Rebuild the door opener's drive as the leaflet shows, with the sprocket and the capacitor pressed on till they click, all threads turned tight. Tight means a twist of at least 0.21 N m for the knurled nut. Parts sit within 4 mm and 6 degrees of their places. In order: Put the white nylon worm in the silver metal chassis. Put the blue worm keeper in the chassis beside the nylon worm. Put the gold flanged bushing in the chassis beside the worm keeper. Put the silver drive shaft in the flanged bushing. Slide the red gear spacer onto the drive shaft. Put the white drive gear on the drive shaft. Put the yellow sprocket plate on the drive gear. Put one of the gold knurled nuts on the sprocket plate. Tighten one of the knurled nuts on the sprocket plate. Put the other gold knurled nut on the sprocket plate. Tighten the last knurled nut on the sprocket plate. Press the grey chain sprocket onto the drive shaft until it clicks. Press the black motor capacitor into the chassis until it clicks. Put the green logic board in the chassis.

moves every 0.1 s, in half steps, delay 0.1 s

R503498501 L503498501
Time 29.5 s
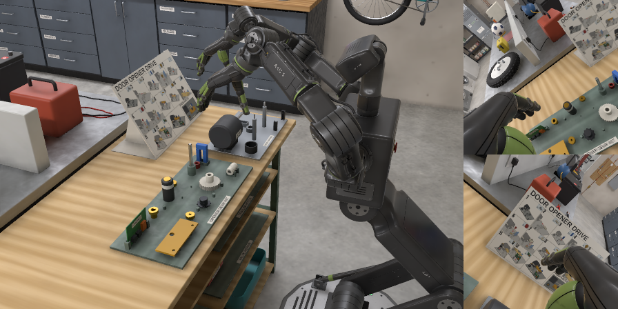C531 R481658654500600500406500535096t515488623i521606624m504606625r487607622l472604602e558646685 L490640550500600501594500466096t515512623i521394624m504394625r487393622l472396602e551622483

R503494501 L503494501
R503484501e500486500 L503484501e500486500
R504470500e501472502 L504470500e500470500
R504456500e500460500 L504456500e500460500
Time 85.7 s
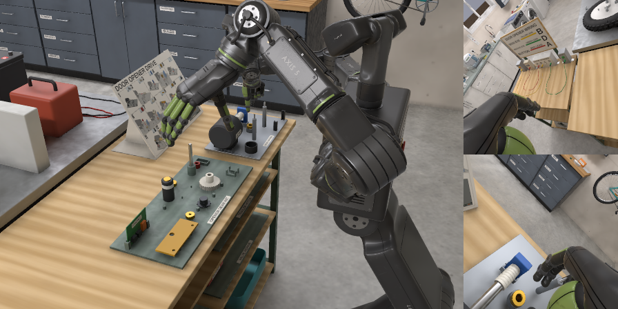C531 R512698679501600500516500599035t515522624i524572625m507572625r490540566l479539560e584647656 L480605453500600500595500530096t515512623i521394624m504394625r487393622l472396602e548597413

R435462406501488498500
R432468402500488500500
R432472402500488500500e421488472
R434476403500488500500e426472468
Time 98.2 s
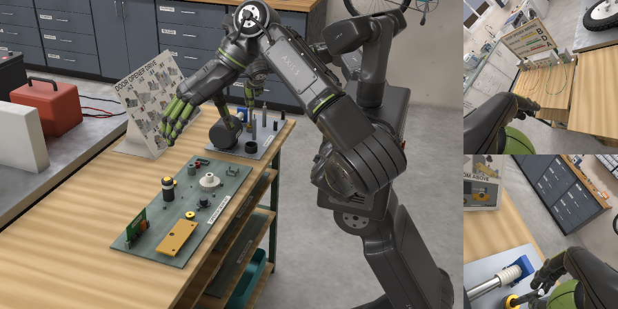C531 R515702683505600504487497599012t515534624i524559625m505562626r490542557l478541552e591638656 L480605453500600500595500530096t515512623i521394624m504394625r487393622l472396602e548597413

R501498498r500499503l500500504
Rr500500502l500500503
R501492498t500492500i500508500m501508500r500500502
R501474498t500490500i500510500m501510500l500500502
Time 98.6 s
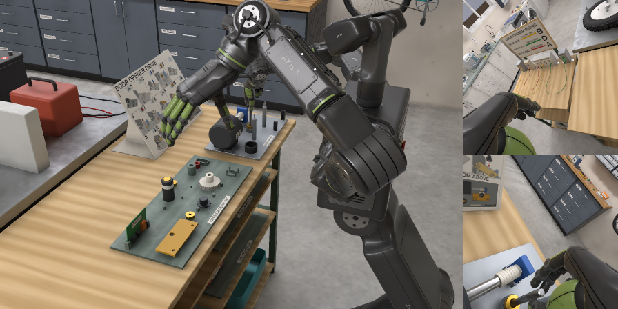C531 R515702683505600504487497599014t515532624i524561626m506562626r490540562l478540557e591638656 L480605453500600500595500530096t515512623i521394624m504394625r487393622l472396602e548597413

R499456495500498500500r500500502
R487442479500494500500m500503500r500500502l500500501
R472438460499486502500r500500502
R452454435499472502500
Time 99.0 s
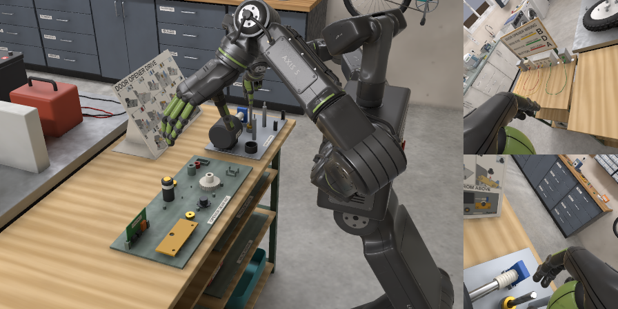C531 R512692680505600504484497599033t515523624i524571626m507571626r490540565l478540559e591636656 L480605453500600500595500530096t515512623i521394624m504394625r487393622l472396602e548597413

R438474417500462500500r500500501l501499501e468482495
R433494409500458500500e462482494
R432504411497456501500
R433512412497454501500
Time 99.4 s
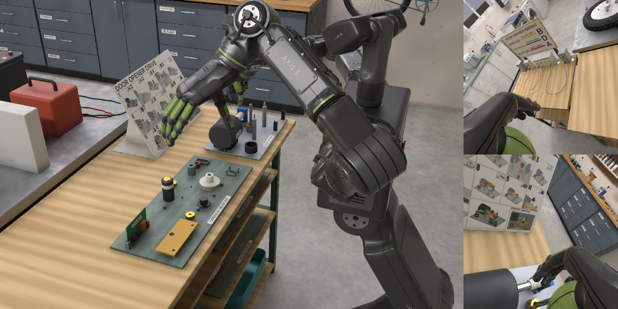C531 R499688663503600504457497590033t515523624i524571626m506571626r490540566l479539560e584633655 L480605453500600500595500530096t515512623i521394624m504394625r487393622l472396602e548597413

R435518413497454501500
R435524413496454502500e453500489
R437528414496454502500
R438532417499454502500
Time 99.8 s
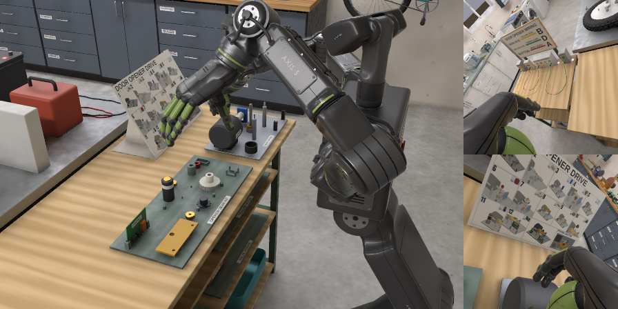C531 R485693645502600503429500571033t515523624i524571626m506571626r490540566l479539560e574633653 L480605453500600500595500530096t515512623i521394624m504394625r487393622l472396602e548597413

R438538417499456502500
R440546421497456501500
R447552429497458501500e448518479
R458556445497468501500
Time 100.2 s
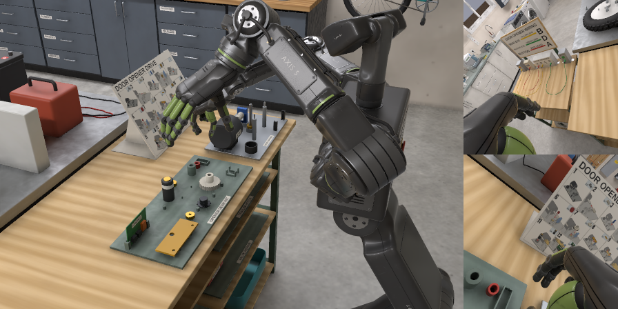C531 R471702627502600502410501543033t515523624i524571626m506571626r490540566l479539560e562636649 L480605453500600500595500530096t515512623i521394624m504394625r487393622l472396602e548597413

R469556461499480502500
R484550479499490502500
R494536490499496502500
R501518498
